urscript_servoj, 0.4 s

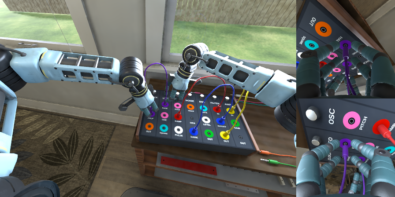R joints 90 20 -89 74 -79 81 38, 527 -21 116, -7 25 -97, -97 -26 0, 19, tips 19 -18 131, 19 17 131, -19 18 132, -19 -18 131. L joints 106 40 -106 117 -90 67 122, 441 71 116, 18 -18 -97, 71 71 0, 20, tips 19 18 131, 19 -18 131, -19 -17 132, -19 19 132. Torso joints 598. Base. Camera 132 14 536, 66 12 -75, 18 -98 0
servoj([1.5736, 0.3550, -1.5601, 1.2973, -1.3706, 1.4196, 0.6677]) # right
rq_move(212) # right
set_thumb([0.019, -0.018, 0.131]) # right
set_index([0.019, 0.017, 0.131]) # right
set_middle([-0.019, 0.018, 0.132]) # right
set_ring([-0.019, -0.018, 0.131]) # right
servoj([1.8481, 0.6993, -1.8491, 2.0436, -1.5643, 1.1685, 2.1296]) # left
rq_move(210) # left
set_thumb([0.019, 0.018, 0.131]) # left
set_index([0.019, -0.018, 0.131]) # left
set_middle([-0.019, -0.017, 0.132]) # left
set_ring([-0.019, 0.019, 0.132]) # left
set_torso([0.598])
set_base([0.000, 0.000, 0.0000])

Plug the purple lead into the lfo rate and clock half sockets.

servoj([1.5724, 0.3520, -1.5604, 1.2950, -1.3711, 1.4182, 0.6679]) # right
rq_move(245) # right
set_thumb([0.019, -0.009, 0.131]) # right
set_index([0.019, 0.009, 0.131]) # right
set_middle([-0.019, 0.007, 0.132]) # right
set_ring([-0.019, -0.008, 0.131]) # right
rq_move(243) # left
set_thumb([0.019, 0.009, 0.131]) # left
set_index([0.019, -0.010, 0.131]) # left
set_middle([-0.019, -0.008, 0.131]) # left
set_ring([-0.019, 0.007, 0.132]) # left
